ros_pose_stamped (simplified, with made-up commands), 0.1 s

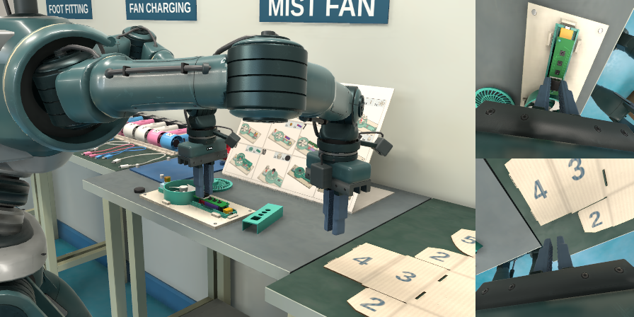R 439 -339 99, 0 0 -100, 3 -100 0, 10. L 386 67 47, 1 0 -100, -97 -26 -1, 16. Base. Camera -109 -980 452, 47 84 -27, 87 -49 0
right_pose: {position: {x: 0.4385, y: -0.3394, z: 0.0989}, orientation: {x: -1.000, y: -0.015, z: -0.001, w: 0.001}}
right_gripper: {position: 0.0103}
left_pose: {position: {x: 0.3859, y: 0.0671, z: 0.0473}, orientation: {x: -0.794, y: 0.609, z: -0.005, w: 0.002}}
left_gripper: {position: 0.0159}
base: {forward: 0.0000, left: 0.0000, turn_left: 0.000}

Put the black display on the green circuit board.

right_pose: {position: {x: 0.4393, y: -0.3393, z: 0.0982}, orientation: {x: -1.000, y: -0.015, z: 0.000, w: 0.000}}
left_pose: {position: {x: 0.3848, y: 0.0689, z: 0.0385}, orientation: {x: -0.794, y: 0.608, z: -0.001, w: 0.001}}
left_gripper: {position: 0.0095}
base: {forward: 0.0002, left: 0.0001, turn_left: 0.000}
